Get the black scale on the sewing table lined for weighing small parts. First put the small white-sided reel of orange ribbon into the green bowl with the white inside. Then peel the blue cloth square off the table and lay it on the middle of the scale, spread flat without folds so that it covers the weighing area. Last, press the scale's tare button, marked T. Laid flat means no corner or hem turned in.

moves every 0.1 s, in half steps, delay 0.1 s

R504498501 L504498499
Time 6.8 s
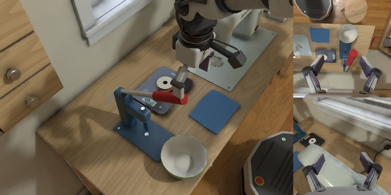C551 R576630491418557509509497600096e642526464 L518617350500600500434500425096e557527291

L502496507498506501500
L498494518493514504500
L497492530490522508500
L496494540487530509500
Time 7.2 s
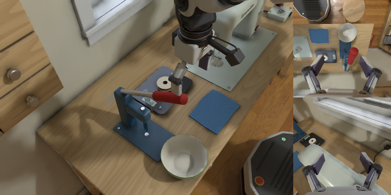C551 R576630491419557509509496600096e642526464 L517616353497600496427495431096e558521301

L496498542485534511500
R502498499 L496504542485534511500
L496510540485534511500
L497516538485536511500
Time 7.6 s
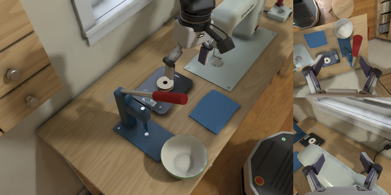C551 R576630491419557509509496600096e642526464 L515618362488598486414482452096e560513322

L499520537485536511500
L501522537484534508500
L499524537484534508500
L500528535484534508500
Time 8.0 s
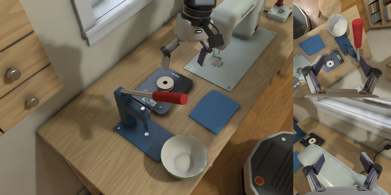C551 R576630491419557509509496600096e642526463 L515622369479595479407473475096e561512337

L500530533486536509500
L498532533486536509500
L498532533486536509500
L500534533484534508500
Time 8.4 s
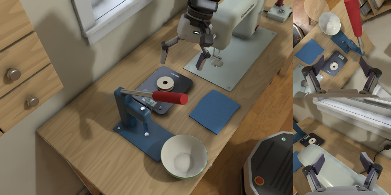C551 R576630491419557509509496600096e642526463 L514630377465590474406466506096e564516359

L502534533484534508500
L502534533484536506500
L502536533484536506500
L502536533484536506500
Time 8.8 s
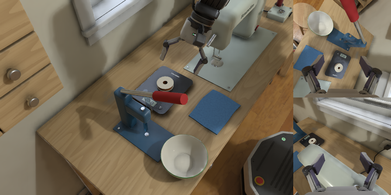C551 R576630491419557509509496600096e642526463 L513638385454585473413464534096e566522373

L502536533484536506500
L504536534486534507500
L504536536486534507500
L504536536484536506500
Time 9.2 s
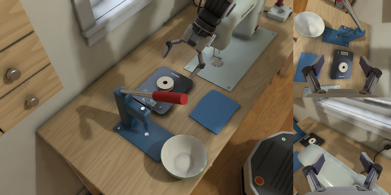C551 R576630491419557509509496600096e642526463 L514646392444580476427466559096e569530386

L504538534484536508500
L504538534486536509500
L504538536486536507500
L502536535486536507500
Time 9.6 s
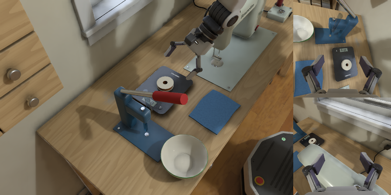C551 R576630491418557509509497600096e642526463 L514654400435574483446471579096e571539395

L502536535486536509500
L504536536486536509500
L504536534486536509500
L505538532486536509500
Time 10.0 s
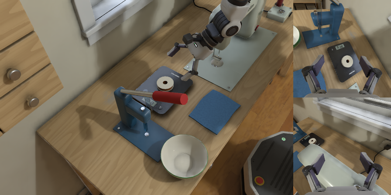C551 R576630491418557509509497600096e642526463 L514662408427568493471479593096e572549401

L503538532486536509500
L503538530487536509500
L502540527487536509500
L500540525486536509500
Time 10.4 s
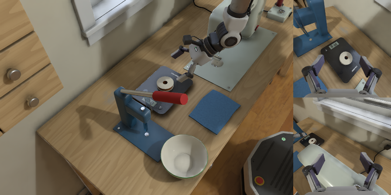C551 R576630491418557509509497600096e642526463 L515670414423564503493487599096e571556403

L497538522486534507500
L498536518488532507500
L497528514490526506500
L496520507493520504500
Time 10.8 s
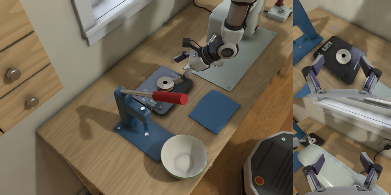C551 R576630491418557509509497600096e642526463 L514678419422561515518497598096e567566404

L497510503497512503500
L500504500
hold
hold
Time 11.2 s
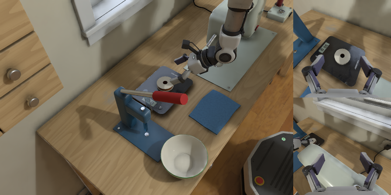C551 R576630491418557509509497600096e642526463 L513680420422560520525500597096e565570403

hold
hold
hold
L503496497
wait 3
L489514503
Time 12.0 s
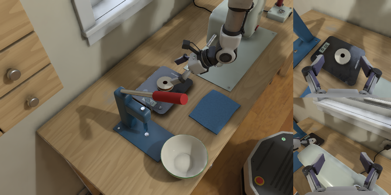C551 R576630491418557509509497600096e642526463 L514680420423560520525500597096e565569403

L478532507
L471546507
L469550509
L476544506
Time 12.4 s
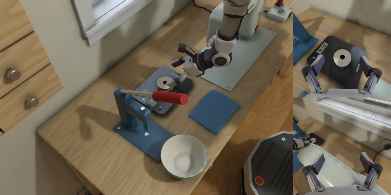C551 R576630491418557509509497600096e642526463 L510686421423560519524500597096e562576401

L485538504
L491530502
L494526501
L498514500
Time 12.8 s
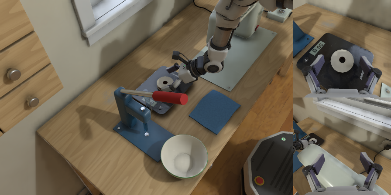C551 R576630491418557509509497600096e642526463 L505695423422560519524500597096e559586399

hold
L502498499
L500498498500500500460
L500498498500500500460
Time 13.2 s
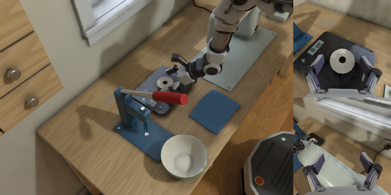C551 R576630491418557509509497600096e642526463 L505697423423560520525500597096e559587399

L500498498500500500460
L502498499500500500460
L502498499500500500490
L502498499500500500490
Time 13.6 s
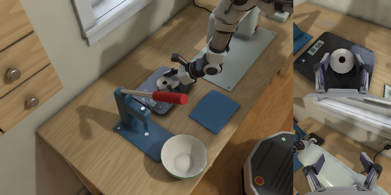C551 R576630491418557509509497600096e642526463 L505697423423560520524500597069e559587399

L502498499500500500490
hold
hold
hold
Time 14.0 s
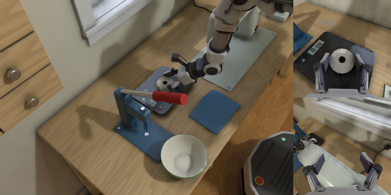C551 R576630491418557509509497600096e642526463 L505697423423560520524500597069e559587399

hold
L500474498
L503450495
L511432472499490496500
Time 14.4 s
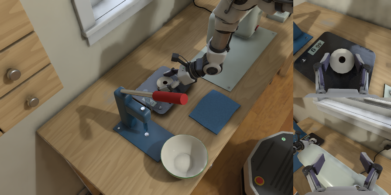C551 R576630491418557509509497600096e642526463 L505694422423560520525500597069e559582399

L524430444498482491500
L532438419498478489500
L533450405498476489500
L533460397498476491500
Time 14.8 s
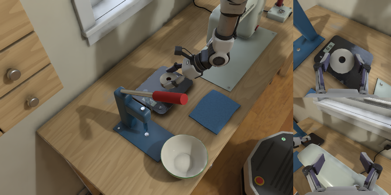C551 R576630491418557509508497600096e642526463 L509682413424564512515499599069e560569398

L536464395498476491500
L540466396497476489500
L541464397497476489500
L542462395498476491500
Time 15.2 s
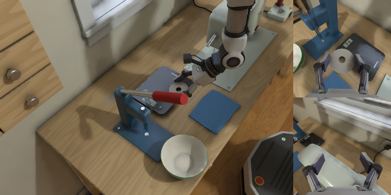C551 R576630491418557509508497600096e642526464 L516674392428570500499499600069e557558392

L542464395498478491500
L538472394498478491500
L531484390498478489500
L515504388501476488500
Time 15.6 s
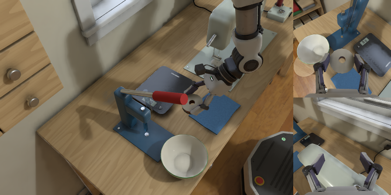C551 R576630491418557509508497600096e642526464 L525667368435575488482500598069e547548373

L500520391501476486500
L482536405503480486500
L474540422505486489500
L475534442504490491500
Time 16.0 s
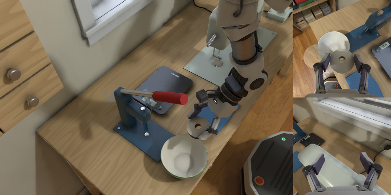C551 R576630491418557509508497600096e642526464 L524672347445581481468501595069e534554340

L480522462503494495500
L492510484
L499502496
hold
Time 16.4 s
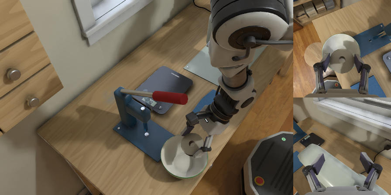C551 R576630491418557509508496600096e642526464 L520677340449584481465500594069e532557330

hold
hold
hold
hold
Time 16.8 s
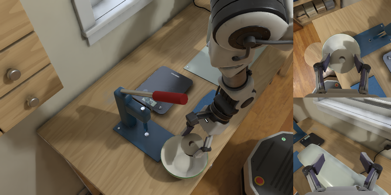C551 R576630491418557509508496600096e642526464 L520677340449584481465500594069e532557329

L504496501
hold
hold
hold
L491514494
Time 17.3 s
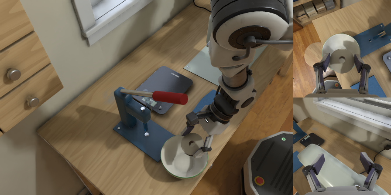C551 R576630491418557509509497600096e642526464 L520676340449584481465500594069e532557329

L480534489
L474550488
L476556488500500500500
L485554492
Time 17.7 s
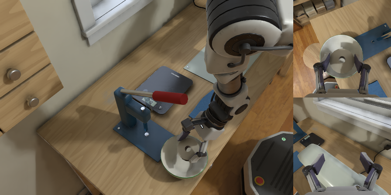C551 R576630491419557509509496600096e642526464 L515685338449584481465500594069e530565332

L495546497
L500534498
L504526499500500500512
L504514499
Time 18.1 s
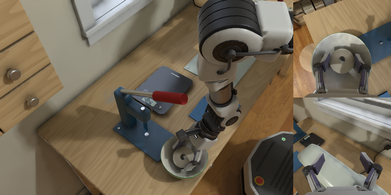C551 R576630491419557509509496600096e642526464 L514694337449584480464500593069e529572338

hold
hold
L502496500
hold
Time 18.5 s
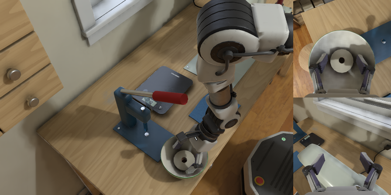C551 R576630491418557509509496600096e642526464 L514696337449584480464500593081e529573339

hold
hold
L508474502
L514450503
L517434504
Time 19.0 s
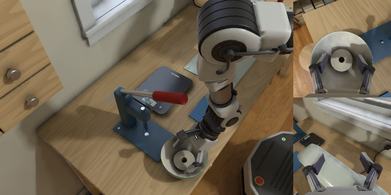C551 R576630491419557509508497600096e642526464 L515691338449584481465500594081e530569336

L521430507500498500500
L533434518499486504500
L544446531496474507500
L544466546492466508500
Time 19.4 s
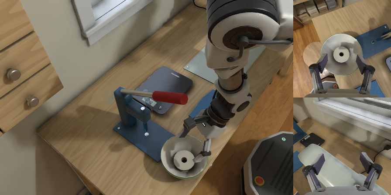C551 R576629490418557509509496600096e642526464 L521678341449583476456499590081e533558340

L538484555490464508493
R504500501 L531500561492462508500
L524510561492462506483
L519516566493460504500
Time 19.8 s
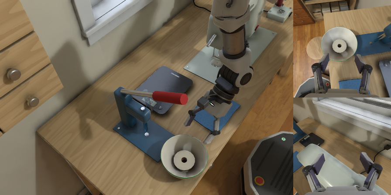C551 R576630491419557509509497600096e642526463 L527677353453577457434501575065e544557375

L514516571495462505489
L510518577497462503500
L508518576499462504489
L511520575499460504500
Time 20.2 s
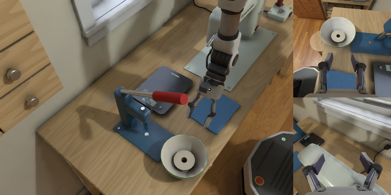C551 R576630491419557509509496600096e642526463 L529681369464574443416501554045e556563393

L514520571497462503490
L515522567496462501500
L514520563496462501500
L511516550496464501500
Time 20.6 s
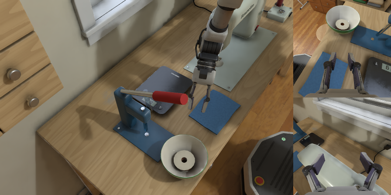C551 R576630491418557509509496600096e642526463 L531685382478572434405500532035e561570400

L507510532498468501500
L503506515498474501500
L501504502498482500500
hold
